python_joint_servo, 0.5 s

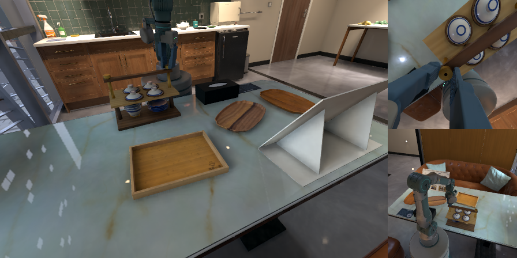R joints 35 -5 129 -5 61 -138, 282 -200 970, -10 -3 -99, -96 -28 11, 27. Torso joints 56. Base. Camera 988 -703 1187, -60 57 -56, 71 71 -3
arm.servo_j([0.611, -0.091, 2.243, -0.092, 1.060, -2.414])
arm.gripper.move(0.027)
torso.move(0.056)
base.move(0.000, 0.000, 0.000)

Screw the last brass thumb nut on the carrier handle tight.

arm.servo_j([0.647, -0.077, 2.230, 0.018, 1.098, -1.390])
arm.gripper.move(0.000)
